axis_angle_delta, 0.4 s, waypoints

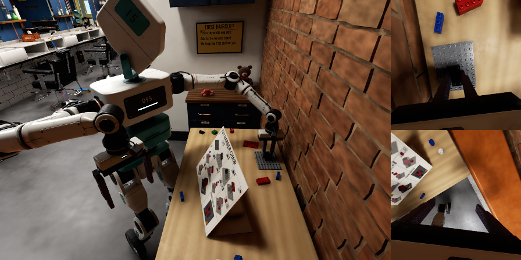R 420 -260 318, 0 0 -100, 0 -100 0, 128. L 481 527 29, 0 0 -100, -73 -68 0, 30. Base. Camera 907 -415 819, -63 57 -53, 69 72 -5

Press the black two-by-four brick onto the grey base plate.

right position: 0.0 0.0 0.0
left position: 0.1 0.1 -0.2; rotation: 0.46 -0.88 -0.05 0.2; gripper: 0.0
base: 0.0 0.0 0.0
